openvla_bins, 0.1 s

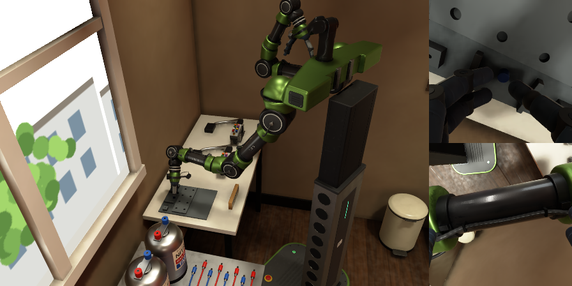R 408 -420 1789, 5 82 57, -71 -38 60, 126, tips 0 -75 146, 12 74 147, -12 74 147. L -216 262 2007, -9 76 65, 7 65 -75, 15, tips 0 17 146, 12 -16 147, -12 -15 147. Base. Camera 2261, -5 -82 -58

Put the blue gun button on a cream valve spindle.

128 128 128 128 128 128 255 128 128 128 128 128 128 128 128 128 128 129 129 125 132 124 29 128 128 128 128 128 128 128 128 128 128 128 128
